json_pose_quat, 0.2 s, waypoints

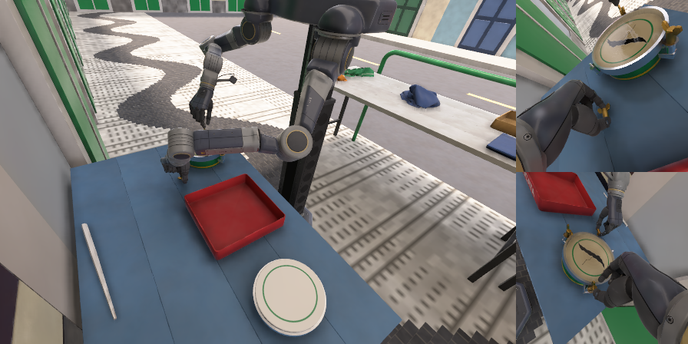R 370 -113 104, 0 0 -100, 80 60 0, 6, tips 15 31 124, 15 62 125, 7 43 74, -10 40 66, -22 39 60. L 543 78 26, 0 1 -100, 0 100 1, 6, tips 15 -32 124, 16 -62 125, 6 -45 63, -10 -43 56, -22 -42 51. Base. Camera 690 717 577, -46 -62 -64, -84 54 7
{"right": {"position": [0.370, -0.113, 0.104], "rotation": [0.002, -0.450, -0.893, 0.000], "gripper": 0.006, "thumb": [0.015, 0.031, 0.124], "index": [0.015, 0.062, 0.125], "middle": [0.007, 0.043, 0.074], "ring": [-0.010, 0.040, 0.066], "little": [-0.022, 0.039, 0.060]}, "left": {"position": [0.543, 0.078, 0.026], "rotation": [0.000, -0.001, -1.000, -0.004], "gripper": 0.006, "thumb": [0.015, -0.032, 0.124], "index": [0.016, -0.062, 0.125], "middle": [0.006, -0.045, 0.063], "ring": [-0.010, -0.043, 0.056], "little": [-0.022, -0.042, 0.051]}, "base": [0.000, 0.000, 0.000]}

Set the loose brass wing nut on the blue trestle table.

{"right": {"position": [0.370, -0.114, 0.103], "thumb": [0.014, 0.031, 0.124], "little": [-0.021, 0.039, 0.060]}, "left": {"position": [0.555, 0.088, 0.026], "rotation": [0.000, -0.127, -0.992, -0.004], "gripper": 0.000, "thumb": [0.017, -0.049, 0.118], "index": [0.019, -0.046, 0.119], "ring": [-0.010, -0.044, 0.056]}}
